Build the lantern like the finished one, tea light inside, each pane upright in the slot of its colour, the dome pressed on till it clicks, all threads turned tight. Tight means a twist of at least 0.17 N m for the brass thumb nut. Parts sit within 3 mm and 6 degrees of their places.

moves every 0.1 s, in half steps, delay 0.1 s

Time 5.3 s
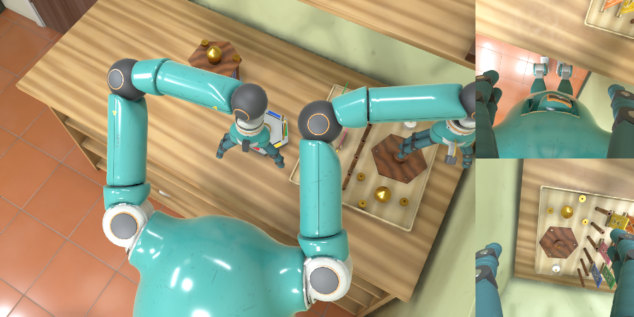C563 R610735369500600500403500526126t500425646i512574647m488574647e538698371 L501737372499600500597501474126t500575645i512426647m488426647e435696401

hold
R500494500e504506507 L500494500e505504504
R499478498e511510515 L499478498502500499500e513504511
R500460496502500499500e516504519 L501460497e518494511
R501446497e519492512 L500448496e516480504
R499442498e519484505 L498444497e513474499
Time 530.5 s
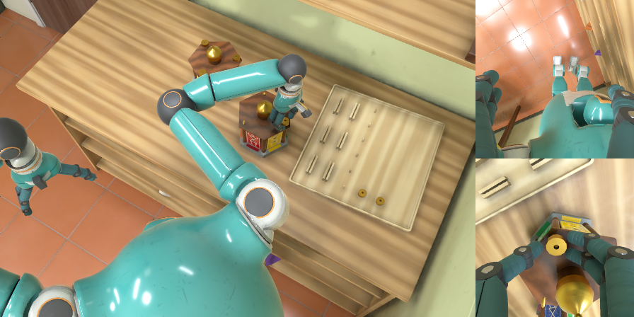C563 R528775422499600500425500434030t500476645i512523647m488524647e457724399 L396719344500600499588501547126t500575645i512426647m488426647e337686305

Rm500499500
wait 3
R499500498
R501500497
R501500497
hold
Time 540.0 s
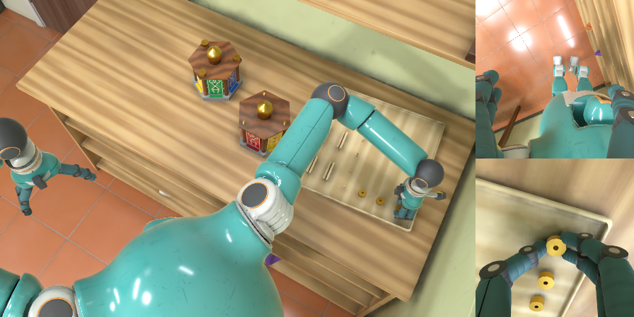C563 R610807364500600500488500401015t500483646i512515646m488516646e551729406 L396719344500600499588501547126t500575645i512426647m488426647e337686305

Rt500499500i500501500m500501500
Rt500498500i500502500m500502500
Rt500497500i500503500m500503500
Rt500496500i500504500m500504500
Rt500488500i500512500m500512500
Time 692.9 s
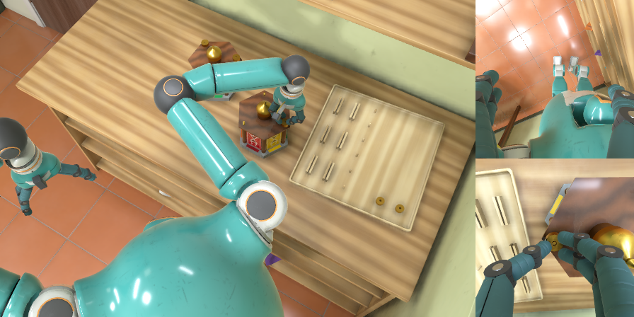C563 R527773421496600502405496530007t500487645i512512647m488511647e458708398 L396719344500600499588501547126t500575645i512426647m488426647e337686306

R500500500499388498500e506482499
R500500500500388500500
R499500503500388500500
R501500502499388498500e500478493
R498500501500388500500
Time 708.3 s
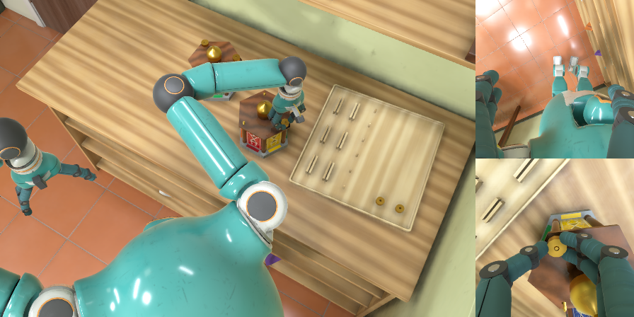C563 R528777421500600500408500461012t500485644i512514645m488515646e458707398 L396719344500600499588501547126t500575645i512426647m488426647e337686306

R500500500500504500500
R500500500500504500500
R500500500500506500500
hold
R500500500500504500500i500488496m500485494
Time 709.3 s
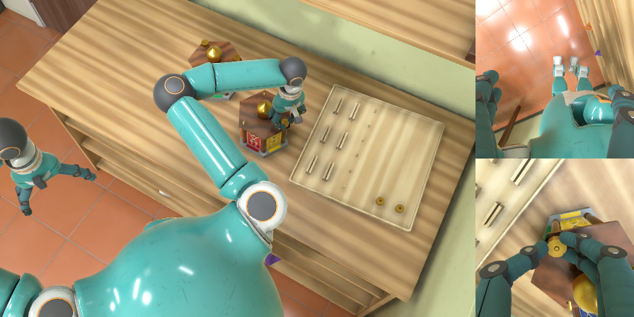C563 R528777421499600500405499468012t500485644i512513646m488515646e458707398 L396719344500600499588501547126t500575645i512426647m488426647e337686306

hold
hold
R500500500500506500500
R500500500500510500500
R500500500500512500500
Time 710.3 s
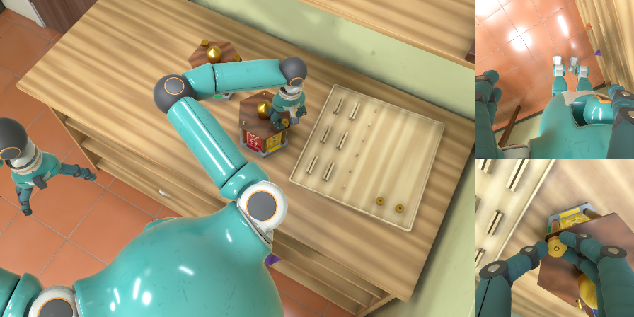C563 R528777421500600500402500480012t500485644i512513646m488516646e458708398 L396719344500600499588501547126t500575645i512426647m488426647e337686306

hold
hold
R500500500500498500500t500514494i500492497m500488495
R500500500500496500500t500505498i500497499m500496499
R498500501500494500500t500499500i500501500m500501500e501488497
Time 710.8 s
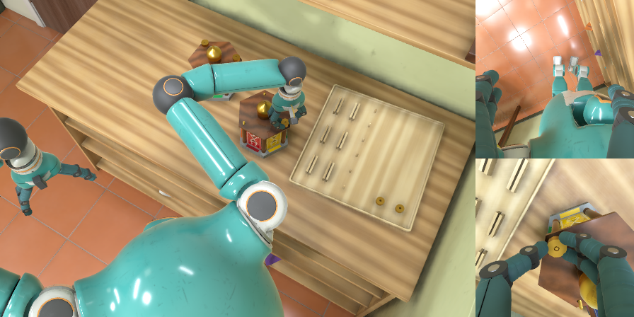C563 R528777421500600500402500479013t500484644i512513646m488516646e457708398 L396719344500600499588501547126t500575645i512426647m488426647e337686306

R498500501500490500500t500498500i500502500m500502500e501488497
R500498500500486500500t500497500i500503500m500503500e502494499
R500498500500482500500t500497500i500504500m500504500
R500494500500480500500
R500490500500484500500
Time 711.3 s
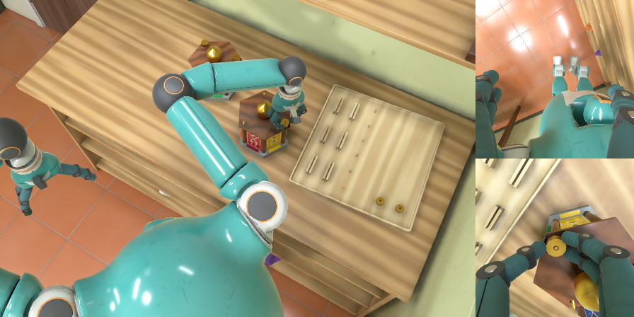C563 R528776421500600500406500467021t500480645i512517646m488520646e458706397 L396719344500600499588501547126t500575645i512426647m488426647e337686305

R500484500500490500500t500499500i500503500
R500480500t500498500i500503500m500501500
R503472501
R503468498500498500500
R511476491500480500500i500501500m500501500
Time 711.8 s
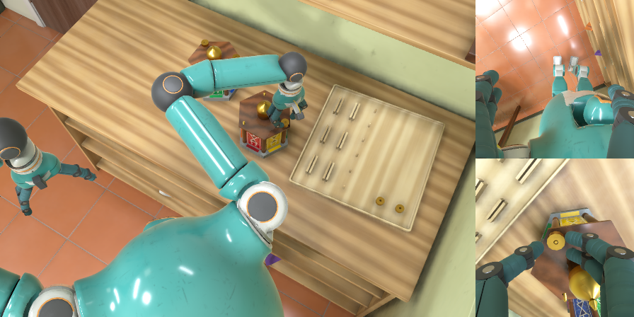C563 R528770421500600500408500461026t500477645i512521646m488521646e458702396 L396719344500600499588501547126t500575645i512426647m488426647e337686305

R524488481500460500500
R532504475500448500500
R534518471500442500500
R534524471500440500500e532486516
R533522474500444500500e531482514
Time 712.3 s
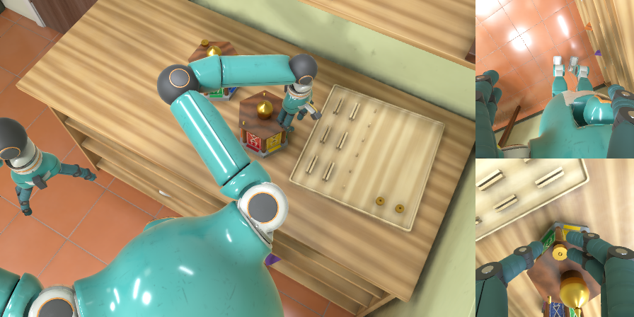C563 R535771415500600500432500427027t500477645i512521646m488522646e465698399 L396719344500600499588501547126t500575645i512426647m488426647e337686305

R526516480499454498500
R517512485499468498500
R509506492500484500500
hold
hold
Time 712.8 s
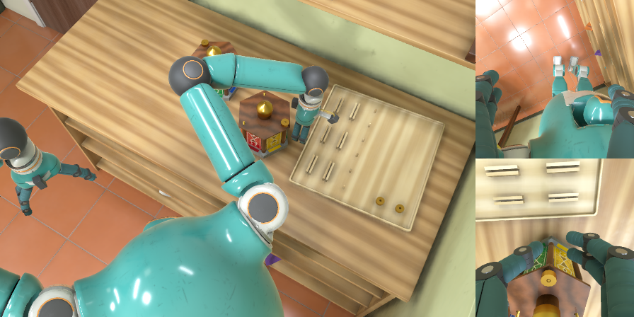C563 R540774411500600500457500410027t500477645i512521646m488522646e469696401 L396719344500600499588501547126t500575645i512426647m488426647e337686305

hold
R502492499
R508486493
R520494483
R538508471
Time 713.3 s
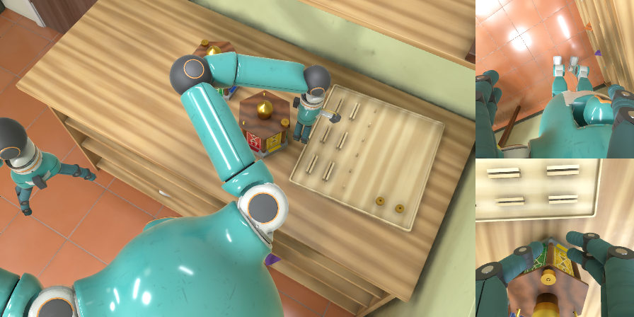C563 R543773409500600500457500410027t500477645i512521646m488522646e471695402 L396719344500600499588501547126t500575645i512426647m488426647e337686305

R561524458
R577534446
R584538437e602506536
R586538436e608506530
R587538435
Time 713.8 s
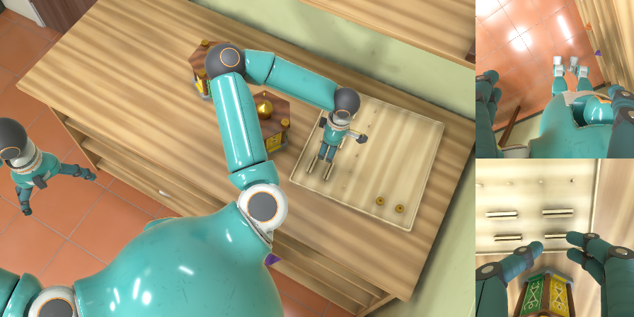C563 R562781395499600500457500410027t500477645i512521646m488522646e494696411 L396719344500600499588501547126t500575645i512426647m488426647e337686305

R586538436
R586538436499500498500
R586540436
R586538436
R583536440
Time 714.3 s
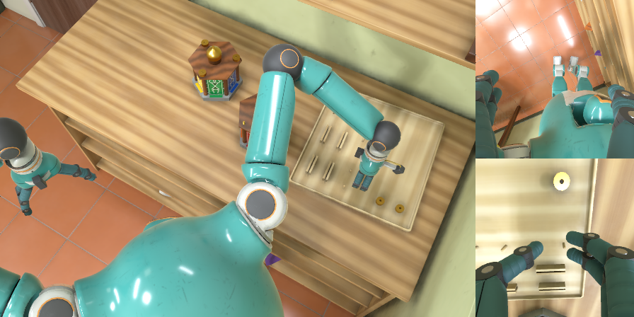C563 R588793376499600500457499410027t500477645i512521646m488522646e527702412 L396719344500600499588500547126t500575645i512426647m488426647e337686306

R567530452
R545520467
R520508483
R504502495
hold
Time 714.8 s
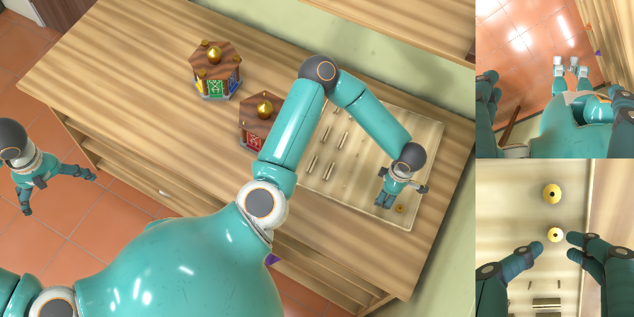C563 R597797370500600500457499410027t500477645i512522646m488522646e541705407 L396719344500600499588501547126t500575645i512426647m488426647e337686306

hold
R500510500
R500522500
R500534500
R499542498
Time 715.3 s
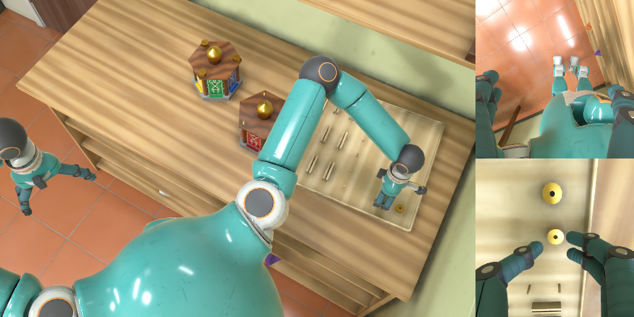C563 R596801370500600500457500410027t500477645i512521646m488522646e542706407 L396719344500600499588501547126t500575645i512426647m488426647e337686306

R499536498
R500524500
R500512500
hold
R500500500
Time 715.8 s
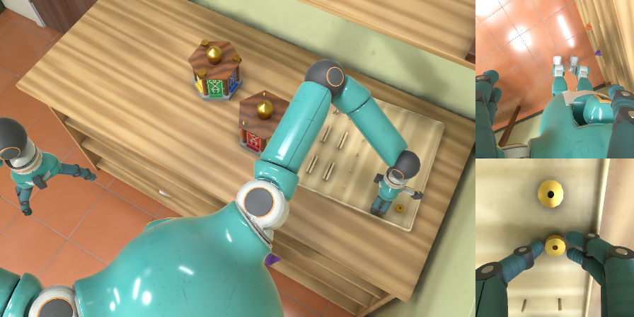C563 R596807370500600500457500410027t500477645i512522646m488522646e545708406 L396719344500600499588501547126t500575645i512426647m488426647e337686306

hold
Rt500503500i500497500m500496500
Rt500504500i500496500
Rm500496500
Rt500504500i500496500m500495500
Rt500504500i500496500
Rt500499500m500496500
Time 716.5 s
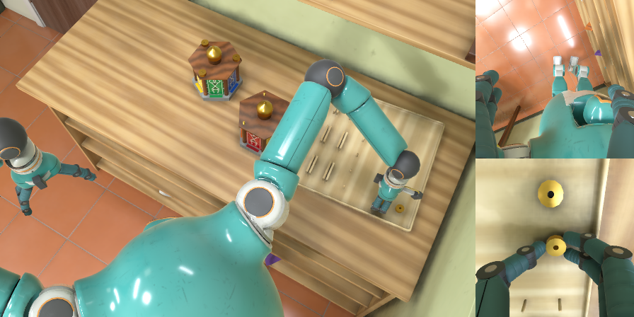C563 R596807370500600500457500410018t500481645i512518646m488517646e545708406 L396719344500600499588501547126t500575645i512426647m488426647e337686306

Rt500499500i500501500m500499500
Rt500506498i500497499m500496499
Rt500513495i500493497m500493497
Rt500514495i500491497m500492497
R500496500t500509497i500493498m500493497
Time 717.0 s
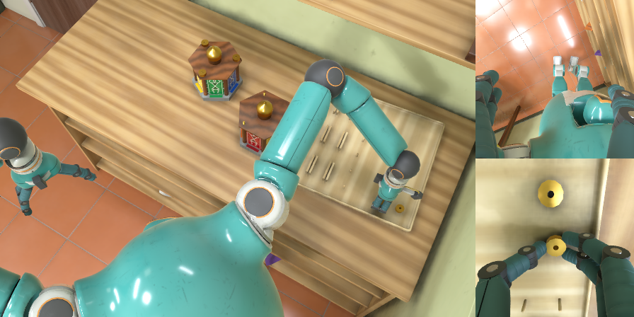C563 R596807370500600500457500410014t500484644i512516646m488515646e545708406 L396719344500600499588501547126t500575645i512426647m488426647e337686306

R500480500m500492497
R497462502i500493498
R483456510500506500500
R465456520500514500500
R437458534500522500500
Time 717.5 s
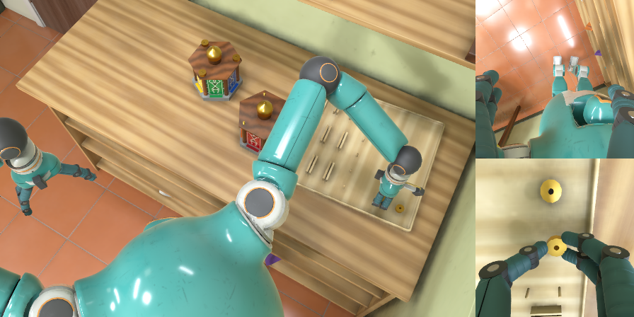C563 R594799371500600500454500411014t500484645i512516646m488515646e537705409 L396719344500600499588501547126t500575645i512426647m488426647e337686306

R411458550500526500500t500510496i500492497m500491497
R397456558500530500500t500512496i500491497m500490497
R394456560500532500500t500513495i500490496m500489496
R394456560501532502500
R394456560501532502500
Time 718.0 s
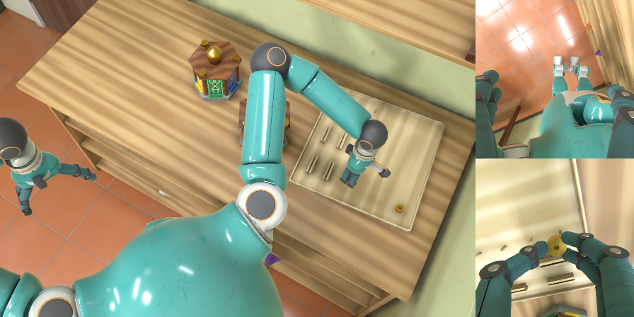C563 R566786387500600500430500428014t500484645i512515646m488515646e502698412 L396719344500600499588501547126t500575645i512426647m488426647e337686306

R395456559501532502500
R395458559501530502500
R395456561500532500500
R394456560498532501500e379494431
R394456560499532503500
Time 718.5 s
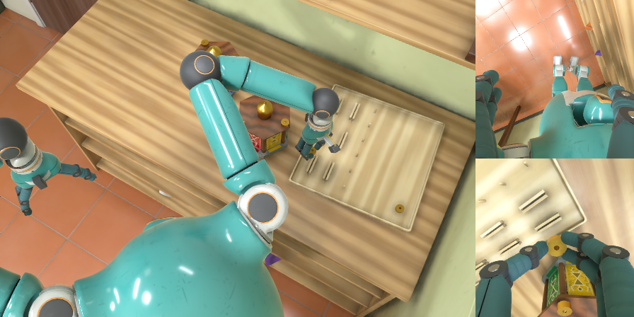C563 R540775401501600500414501449014t500484645i512515646m488515646e464695398 L396719344500600499588501547126t500575645i512426647m488426647e337686306

R395456559501532502500
R395458559501532502500
R394458560501532502500
R400464556501530502500
R413476549501528502500
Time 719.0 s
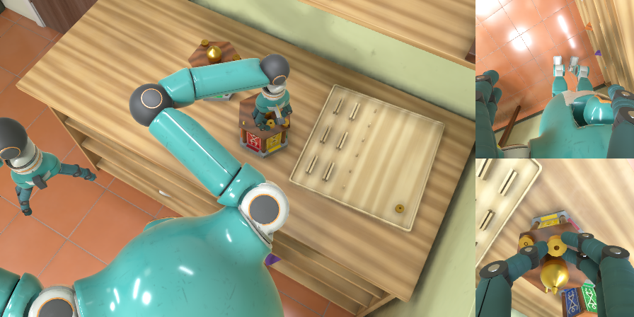C563 R509762418501600500402501478014t500484645i512515646m488515646e444699380 L396719344500600499588501547126t500575645i512426647m488426647e337686306

R433502539501524502500e476518475
R453528527499518503500e484522488
R476540514499510503500e490526499
R491538505500506500500e498520504
R498524501e499510503
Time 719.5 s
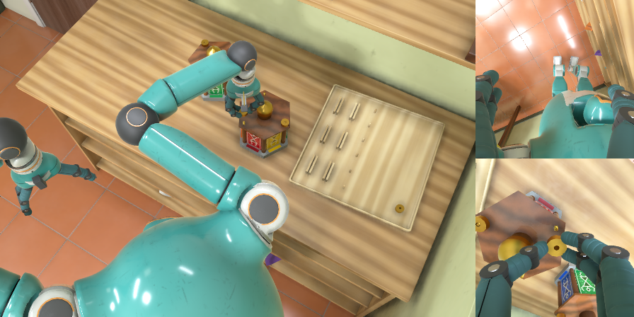C563 R497768424500600499400500493014t500484645i512515646m488515646e440705376 L396719344500600499588501547126t500575645i512426647m488426647e337686305

Re501502502
hold
hold
R501502497
R501504495
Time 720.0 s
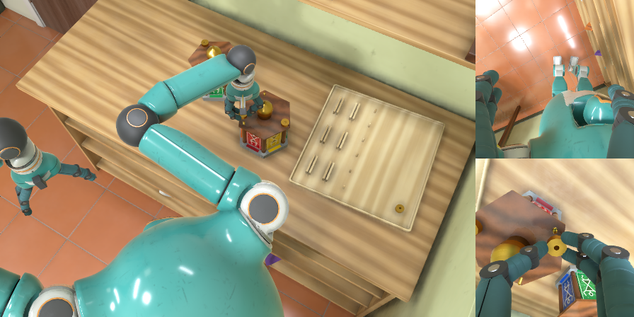C563 R497769424500600500400500493014t500484645i512515646m488515646e440706376 L396719344500600499588501547126t500575645i512426647m488426647e337686306

R500504493
R500506493
R501506495
R503506494
R501506495
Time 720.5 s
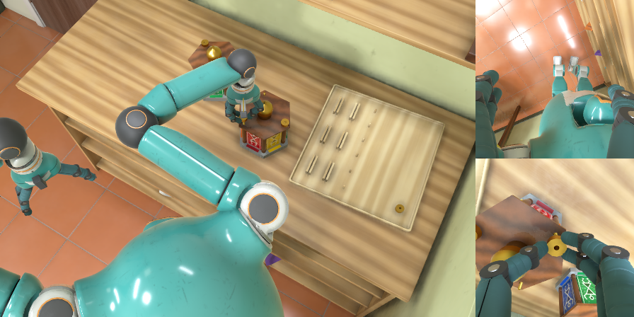C563 R498771422500600500400500493014t500484645i512515646m488515646e439706376 L396719344500600499588501547126t500575645i512426647m488426647e337686306

R501508497
R499508498
R500506500
R500504500
R500504500
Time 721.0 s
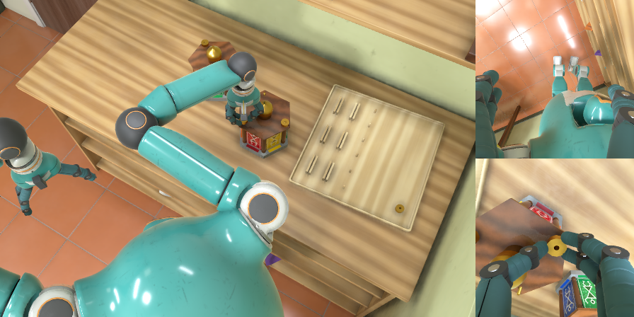C563 R498772422500600500400500493014t500484645i512515646m488515646e439707376 L396719344500600499588501547126t500575645i512426647m488426647e337686306

R500506500
R500506500
R502508499
R502508499
R500508500
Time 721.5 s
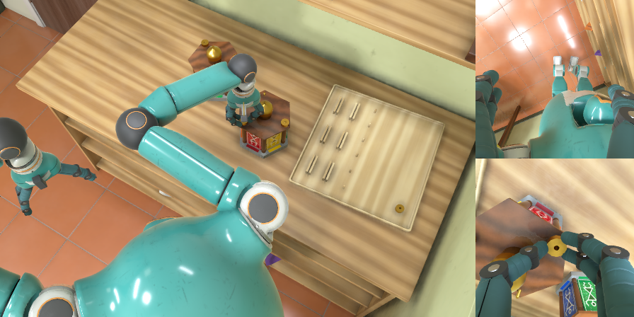C563 R498774422500600500400500493014t500484645i512515646m488515646e439709376 L396719344500600499588501547126t500575645i512426647m488426647e337686306

R500506500
R500504500
R499504498t500510496i500493498m500490496
hold
Rt500511496m500489496
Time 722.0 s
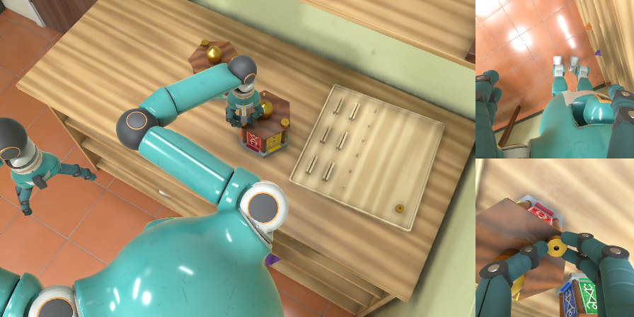C563 R498775422500600500400500493013t500484645i512515646m488515646e439709376 L396719344500600499588501547126t500575645i512426647m488426647e337686306

Rt500513494i500491497m500488495
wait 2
R501500497500518500500t500513495
R501500497500538500500
R501500497500558500500
R501500497500572500500
R498502497500584500500e500506500
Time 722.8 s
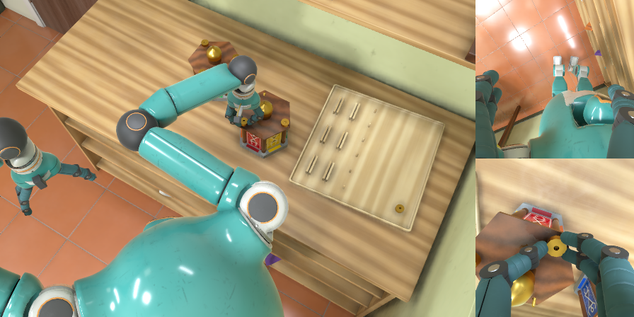C563 R498775422500600500405500532013t500484645i512515646m488515646e438711376 L396719344500600499588501547126t500575645i512426647m488426647e337686306

R498502497500592500500
R498500497500594500500
R499502498500594500500
R499502498500592500500e496508498
R497500499500588500500
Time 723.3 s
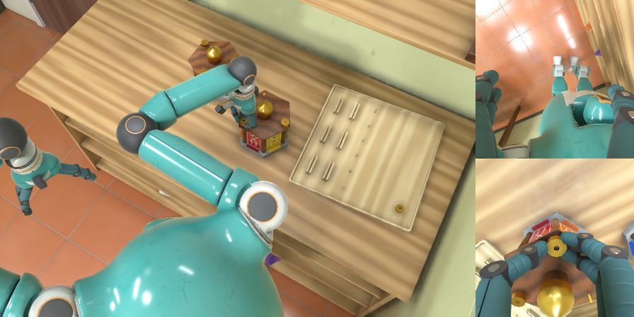C563 R497775422500600500470500595013t500484645i512515646m488515646e438714376 L396719344500600499588501547126t500575645i512426647m488426647e337686306

R497502499500578500500
R499502498500564500500
R499500498500548500500
R499500498500532500500
R500502500500518500500
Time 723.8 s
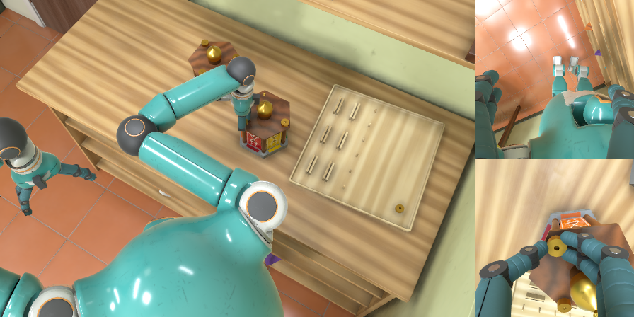C563 R497776422500600501516499599013t500484645i512515646m488515646e437716376 L396719344500600499588501547126t500575645i512426647m488426647e337686306

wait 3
Rt500506498i500496499m500494498
Rt500501500i500499500m500500501
Rt500499500i500501500m500502500
Rt500497500i500503500m500503500
hold
Ri500502500
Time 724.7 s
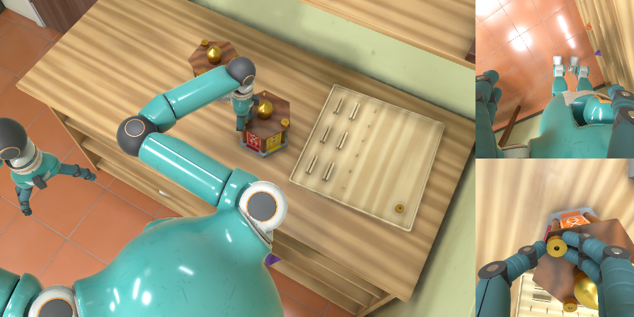C563 R497776422500600500518500598020t500481645i512518646m488518646e437716376 L396719344500600499588501547126t500575645i512426647m488426647e337686306

Rt500499500
Ri500501500
R500496500
R500492500
R500486500503500501500e500484496
R500478500506500499500t500499500m500501500
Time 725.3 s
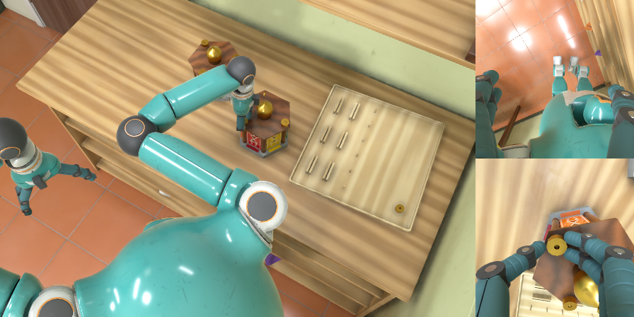C563 R497774422500600501518499598021t500480645i512519646m488518646e437714375 L396719344500600499588501547126t500575645i512426647m488426647e337686306

R500480500506500499500i500501500
R500490500504500500500t500498500m500502500
hold
hold
hold
Rt500508500i500496500m500496500
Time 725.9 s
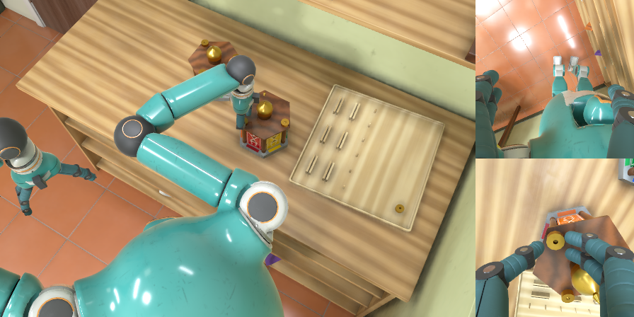C563 R497771422500600505518495598024t500479645i512520646m488520646e437713374 L396719344500600499588501547126t500575645i512426647m488426647e337686306

Rt500509500
Rt500504500m500496500
Rt500504500i500496500m500495500
Ri500496500
Ri500496500m500496500
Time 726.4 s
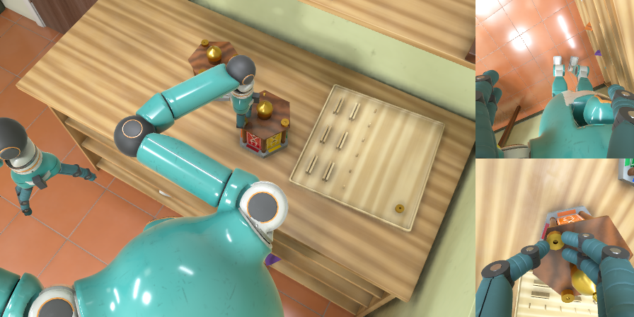C563 R497771422500600505518495598011t500487645i512515646m488514646e437713374 L396719344500600499588501547126t500575645i512426647m488426647e337686305

Rt500501500i500500501m500499500
Rt500504498i500497499m500497499
Rt500501500i500498500m500498500
Rt500504499i500496499m500497499
Rt500508497i500493498m500494498
Rt500499500i500501500m500501500
R500500500500474500500t500496502i500501501m500501501
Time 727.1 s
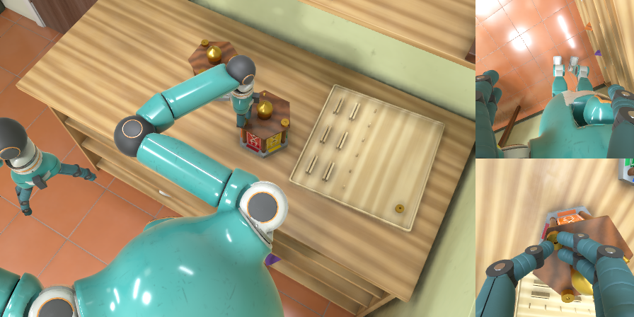C563 R497771422500600505518495598000t500494643i512508645m488509645e437713374 L396719344500600499588501547126t500575645i512426647m488426647e337686305

R501500502500428500500
R501500502500398500500i500501501e506482506
R501500502500388500500t500499500
R501500502499384498500
R500500500499386498500e508482507
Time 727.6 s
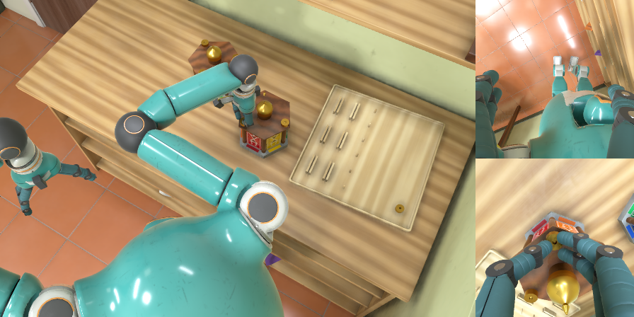C563 R497771422497600504444495583005t500488646i512511647m488511646e438710376 L396719344500600499588501547126t500575645i512426647m488426647e337686306

R500500500500386500500
R503500501500384500500
R503500501500386500500e508484507
R499500503500386500500
R499500503500386500500e508478502
